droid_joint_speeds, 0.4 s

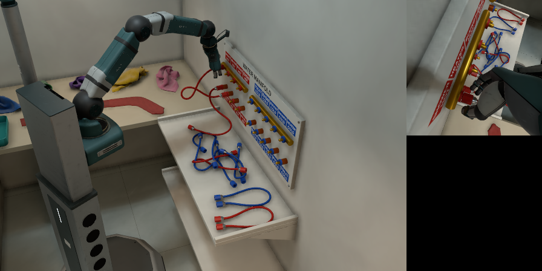R joints 4 41 70 55 134, 741 -36 1115, 62 39 -68, -44 -55 -71, 41, tips 15 18 124, 22 75 126, 2 73 125. Torso joints 718. Base. Camera -600 -1247 2046, 58 56 -59, 70 -72 0

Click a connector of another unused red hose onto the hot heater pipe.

[0.01, -0.08, 0.11, -0.04, -0.03, 0.63, 0.001, 0.002, -0.001, -0.001, -0.004, 0.000, 0.003, -0.003, 0.000, 0.001, 0.000, 0.000, 0.000]
